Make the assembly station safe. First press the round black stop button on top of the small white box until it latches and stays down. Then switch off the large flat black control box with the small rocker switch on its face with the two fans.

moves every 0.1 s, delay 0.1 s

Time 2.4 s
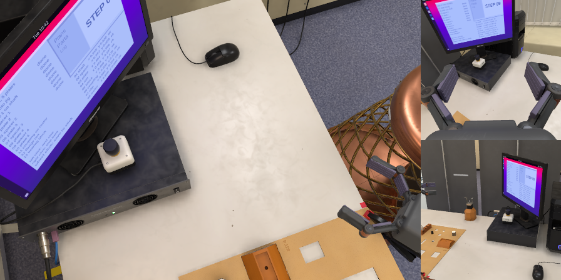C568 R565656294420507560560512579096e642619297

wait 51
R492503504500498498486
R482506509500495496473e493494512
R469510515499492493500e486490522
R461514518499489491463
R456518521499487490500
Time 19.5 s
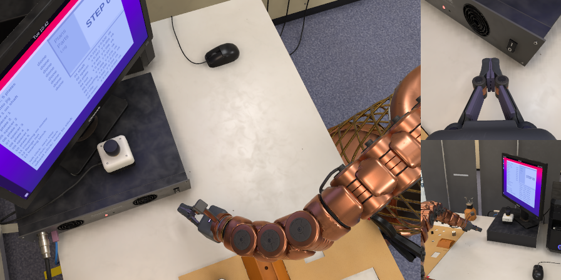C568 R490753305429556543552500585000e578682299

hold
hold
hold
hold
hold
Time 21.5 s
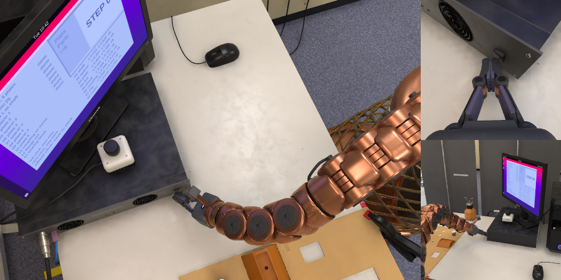C568 R486761315429555543552500585000e573687305

R506493487500501500540
R512486478500500500540
R516480474500500500540
R518473474500500500540
R519470476500500500540
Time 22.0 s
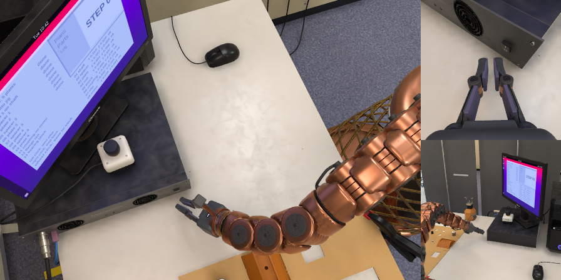C568 R490756307429555544552500585013e577683300

R519467481500500500540
R519465485500501500540
R518464488500501500540
R516467491501501499540
R511473493501501499539
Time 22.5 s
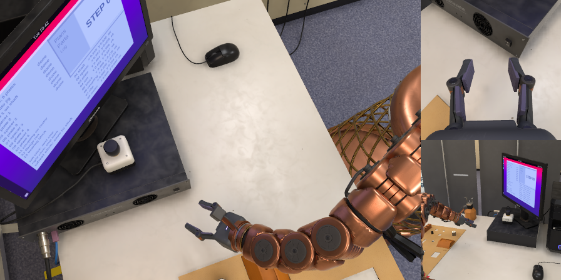C568 R499740298429555543552501585053e586667295

R507481495500500500500
R504492498
hold
hold
R500499500
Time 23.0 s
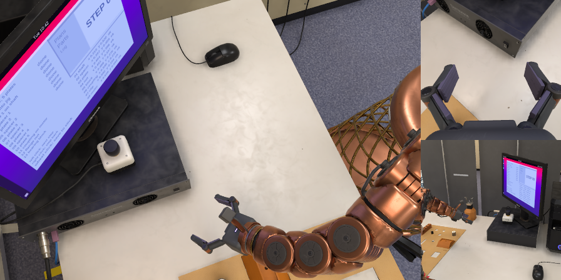C568 R503730295429555543552500585095e590660294

hold
hold
hold
hold
hold
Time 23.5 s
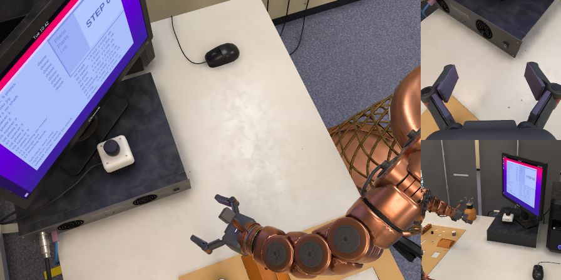C568 R503730295429555543552500585096e590660294

hold
hold
hold
hold
hold
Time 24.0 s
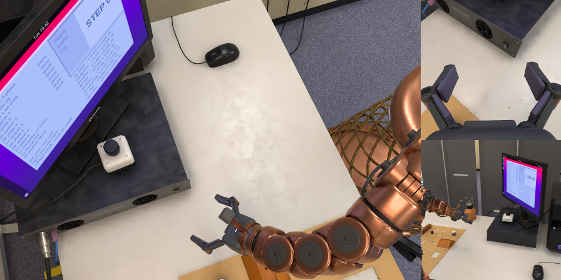C568 R503730295429555543552500585096e590660294

hold
hold
hold
hold
hold
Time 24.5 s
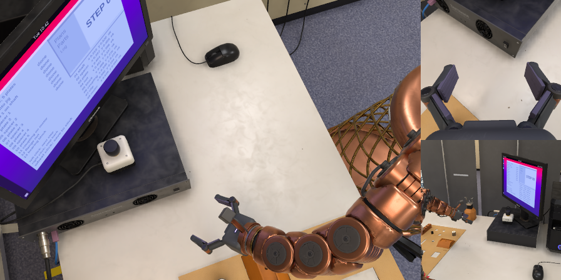C568 R503730295429555543552500585096e590661294

hold
hold
hold
hold
hold
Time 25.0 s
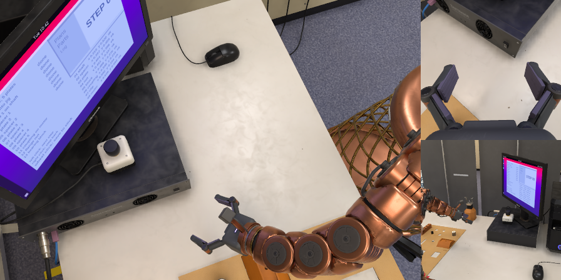C568 R503730295429555543552500585096e590660294

hold
hold
hold
hold
hold
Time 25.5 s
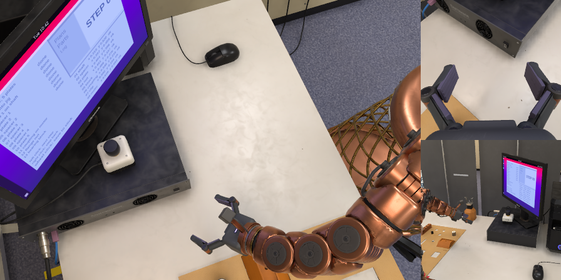C568 R503730295429555543552500585096e590661294

done
